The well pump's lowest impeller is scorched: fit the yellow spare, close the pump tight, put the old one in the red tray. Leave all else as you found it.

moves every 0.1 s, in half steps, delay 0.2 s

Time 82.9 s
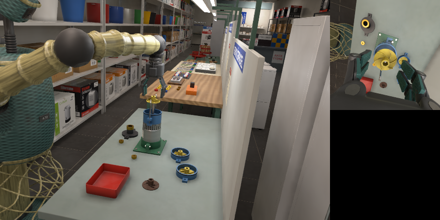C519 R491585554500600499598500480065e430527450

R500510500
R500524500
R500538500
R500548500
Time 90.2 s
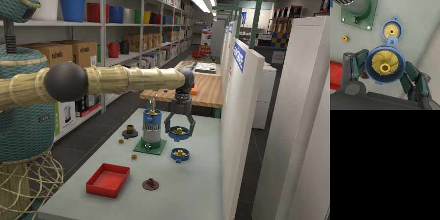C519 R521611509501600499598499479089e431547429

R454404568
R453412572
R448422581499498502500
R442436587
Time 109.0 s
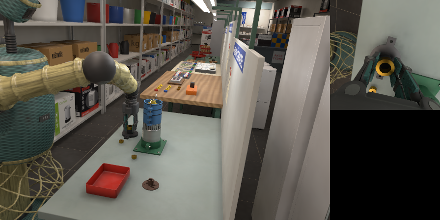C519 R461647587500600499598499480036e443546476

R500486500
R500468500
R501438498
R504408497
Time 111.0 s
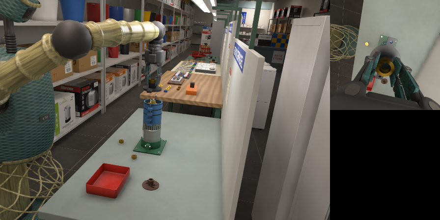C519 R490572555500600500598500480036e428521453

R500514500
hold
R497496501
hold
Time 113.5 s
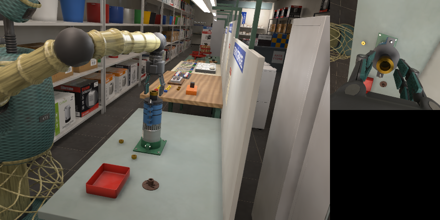C519 R491582554500600499598500479060e430527450

R457446510500496500500
R432478515498494499488
R410514518500492500500
R407552519500490500500
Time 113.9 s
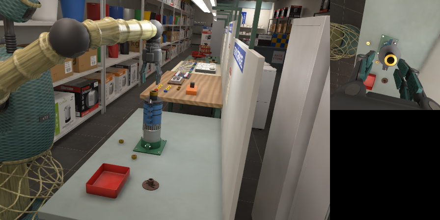C519 R485569556500600500598499481060e427520451

R419584517499490502500
R435608514501490503500
R450618511501490503500
R459624507502490501500
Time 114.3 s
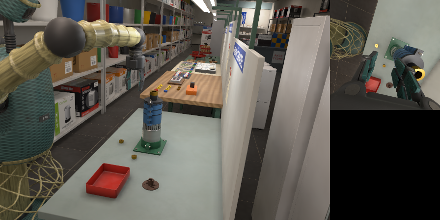C519 R466583560501600499599499489048e425520447

R464624507502490501500
R469624506500490500500
R472624505500490500500
R479616504
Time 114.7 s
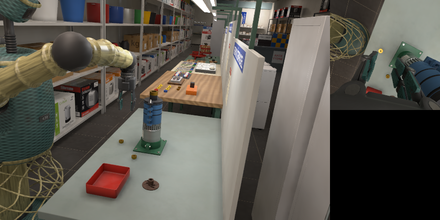C519 R457610561501600499600499496048e430529446

R487602502500496500500
R495580502
R498552499
R501526498
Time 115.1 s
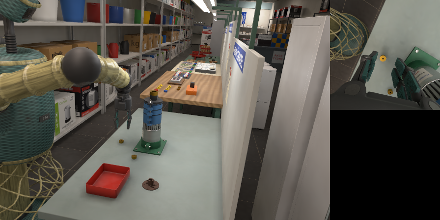C519 R453635562501600499600499501048e436540449

R500508500
hold
hold
hold
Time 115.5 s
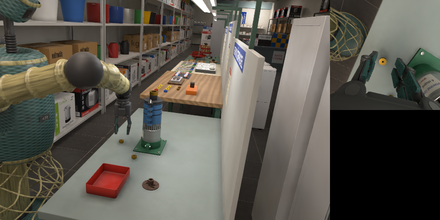C519 R453640562501600499600499501048e438544449

R497508501500502500490
R497522501
R497538501500502500500
R497548501e512532502
R497540501502502501500e510528503
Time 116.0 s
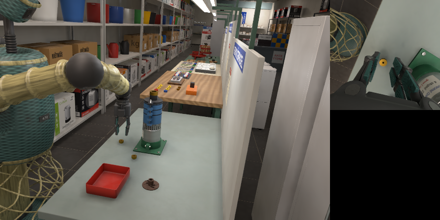C519 R453642562501600499600499500038e438545450

R500526500e505516503
R500512500e503510499
R500504500500500500477
hold
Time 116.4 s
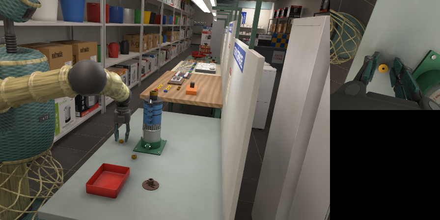C519 R453651562500600499600500499038e440550451

hold
R500500500
R500498500
R500486500
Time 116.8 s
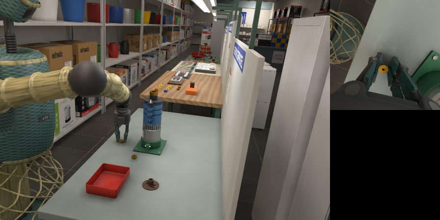C519 R453652562500600500600500499025e440551450

R500470500
R502442501
R505416503500502500500
R514394503500504500500
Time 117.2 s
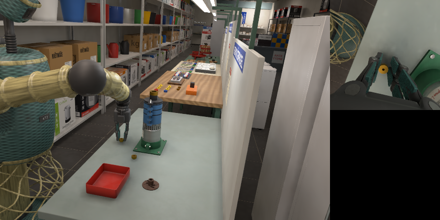C519 R453648562500600500600500499024e439549450

R524380507498506499500
R528374507497508501500
R532376509499508502500
R536378509500508500500
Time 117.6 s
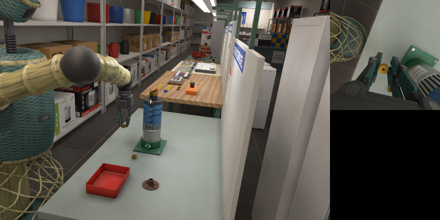C519 R456626563501600500600499496024e435538448

R541378509500508500500
R550382512500510500500
R562392517498510499500
R581412518498510499500
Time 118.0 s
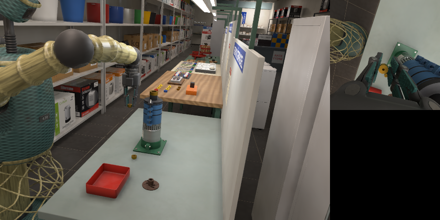C519 R464598564500600499599500490024e430526450

R597434523500508500500
R597460523500508500500
R588482520499506497500
R561504514499504497500
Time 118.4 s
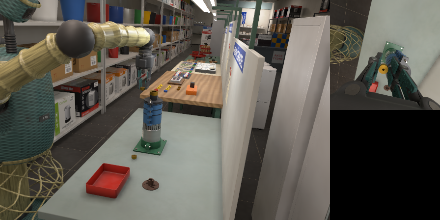C519 R480578569499600499599501483024e430521460

R536524506
R517534503
R504532500
R500520500
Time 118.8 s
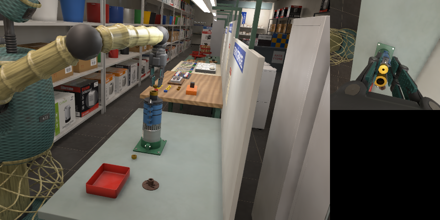C519 R494577572499600499598500479024e433524468

R500506500
hold
hold
R500504500
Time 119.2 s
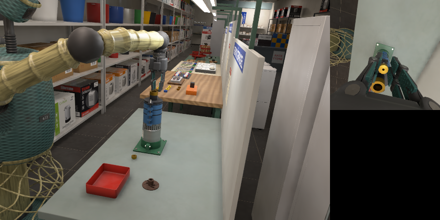C519 R495582572500600499598500479024e434526468

R499510497
R499514497
R500514500
R500508500
hold
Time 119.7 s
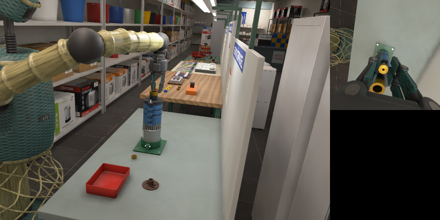C519 R495584571500600499598500479024e434527467

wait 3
R498500499
hold
hold
R499504497
R499508497
